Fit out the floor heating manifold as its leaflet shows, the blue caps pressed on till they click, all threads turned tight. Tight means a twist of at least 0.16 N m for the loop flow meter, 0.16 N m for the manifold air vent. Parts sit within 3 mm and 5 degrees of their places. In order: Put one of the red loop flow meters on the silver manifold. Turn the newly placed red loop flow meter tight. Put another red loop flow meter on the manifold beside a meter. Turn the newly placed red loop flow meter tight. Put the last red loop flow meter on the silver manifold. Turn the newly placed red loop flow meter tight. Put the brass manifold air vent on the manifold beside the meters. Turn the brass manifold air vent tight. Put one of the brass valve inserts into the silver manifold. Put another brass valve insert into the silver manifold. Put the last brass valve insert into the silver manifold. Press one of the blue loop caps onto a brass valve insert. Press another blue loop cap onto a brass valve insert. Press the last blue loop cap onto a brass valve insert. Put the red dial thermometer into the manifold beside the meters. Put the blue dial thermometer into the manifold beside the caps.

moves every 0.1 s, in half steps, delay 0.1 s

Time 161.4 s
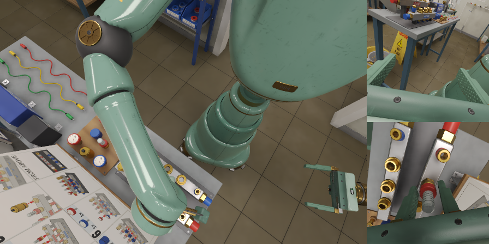C567 R497639249500600500514500401036e471563313 L611654262404521519518494598110e673598309

R499500502499380502500
R500500500499378502500
R500498500499378502500
R500498500501378503500
R499500502501380503500
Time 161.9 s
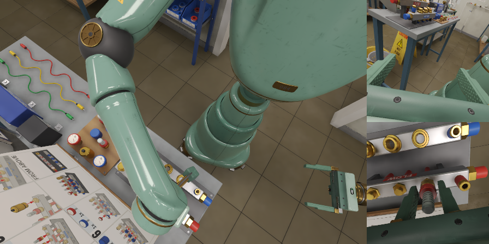C567 R497639249500600500590500457036e471564314 L611654262404521519518494598110e672598309

R500500500500380500500
R500498500500380500500
R499500502499380502500
R499500502499380502500e498498499
R500498500499378502500
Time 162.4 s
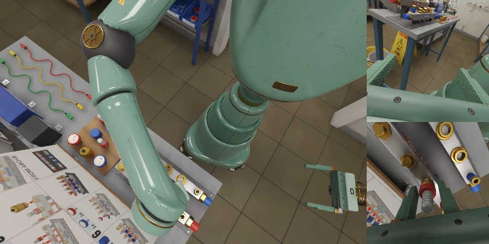C567 R497639249500600500579500561036e471565314 L611654262404521519518494598110e673598309

R500498500499378502500
R501500503499378502500
R502500501499380502500
R500498500500380500500
R500498500500378500500
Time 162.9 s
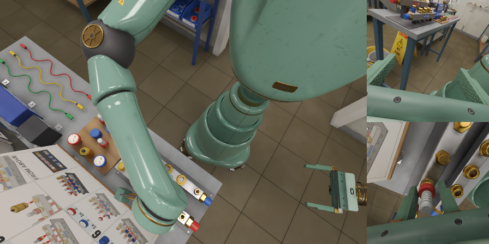C567 R497639249500600499481500598036e471565314 L611654262404521519518494598110e673598309

R500500500499378502500
R502500501499380502500
R502498501499380502500
R500498500499378502500
R499500502499384502500
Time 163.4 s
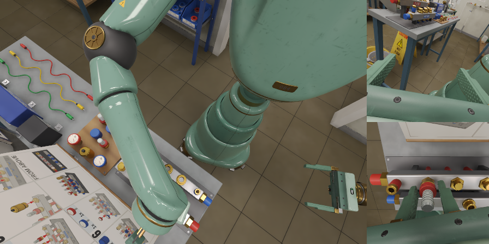C567 R497639249500600500404500527036e472566315 L611654262404521519518494598110e673598309

R499500502500414500500
R500498500500448500464
R500498500500476500500
hold
hold
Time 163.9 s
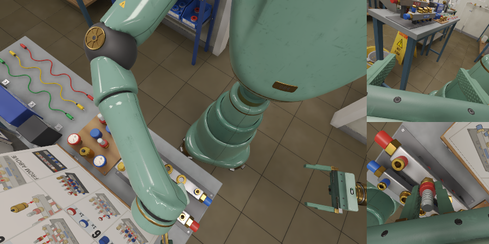C567 R497639249500600500408500461026e472567315 L611654262404521519518494598110e673598309

hold
hold
R502500501500532500500e498494499
R502500501500566500500
R500500500500594500500
R500500500500612500500
